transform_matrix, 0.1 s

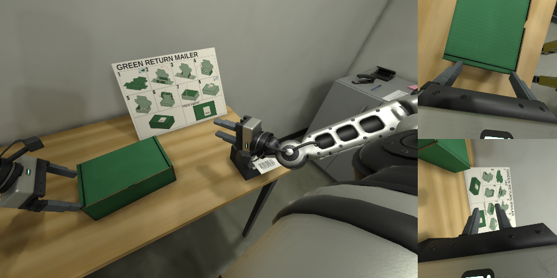R 390 -294 1020, 96 24 -16, 16 4 99, 34. L 496 115 941, -3 -49 -87, -100 5 1, 104. Base. Head -36 45. Camera 104 -48 1351, 57 -42 -71, -59 -81 0
right matrix: -0.240 0.158 0.958 0.390 0.971 0.041 0.237 -0.294 -0.002 0.987 -0.163 1.020; gripper: 0.034
left matrix: -0.037 -0.999 -0.031 0.496 -0.873 0.048 -0.485 0.115 0.486 0.009 -0.874 0.941; gripper: 0.104
base: 0.000 0.000 0.000
head: -0.629 0.786

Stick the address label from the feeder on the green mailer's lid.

right matrix: -0.240 0.105 0.965 0.346 0.971 0.026 0.239 -0.337 0.000 0.994 -0.108 1.018
left matrix: -0.037 -0.999 -0.019 0.496 -0.882 0.042 -0.469 0.116 0.470 -0.001 -0.883 0.930
